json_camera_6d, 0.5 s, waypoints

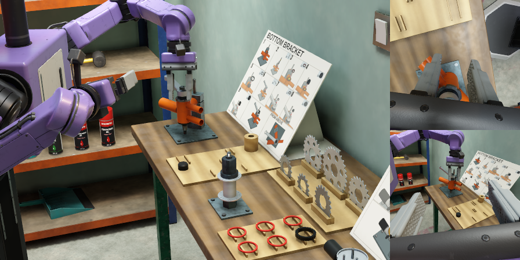R -179 -98 1373, 26 -32 91, 92 -21 -34, 94. L -42 -98 1852, 2 99 14, -99 0 13, 40. Camera 1645, -4 -92 -38
{"right": {"position": [-0.179, -0.098, 1.373], "rotation": [-0.298, -0.925, -0.234, 0.918, -0.210, -0.337], "gripper": 0.094}, "left": {"position": [-0.042, -0.098, 1.852], "rotation": [-0.126, 0.145, -0.981, -0.992, -0.001, 0.127], "gripper": 0.040}}

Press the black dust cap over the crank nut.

{"right": {"position": [-0.180, -0.098, 1.373], "rotation": [-0.298, -0.925, -0.234, 0.918, -0.210, -0.337], "gripper": 0.094}, "left": {"position": [-0.042, 0.013, 1.780], "rotation": [0.246, -0.429, -0.869, -0.911, 0.204, -0.359], "gripper": 0.040}}
